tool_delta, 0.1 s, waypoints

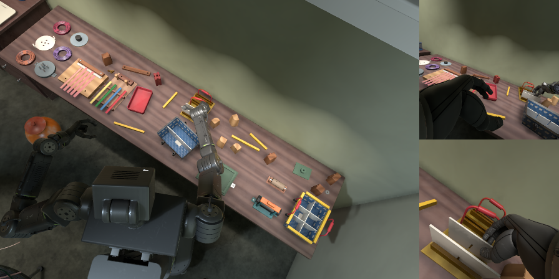R 67 1300 669, -15 99 9, 51 0 86, 13, tips 12 26 104, 20 52 105, 5 52 106, -8 34 56, -18 33 50. L -409 1108 450, 81 58 9, 11 0 -99, 46, tips 13 -10 104, 20 -69 105, 6 -68 105, -9 -33 56, -18 -33 50. Base. Camera 1370, 9 93 36, 100 -10 0

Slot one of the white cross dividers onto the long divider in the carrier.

R500500502500501500494t500504500i500496500m500496500l500500499 L500500500500500500499t500500500i500500500m500501500r500500500l500500498 B500500500
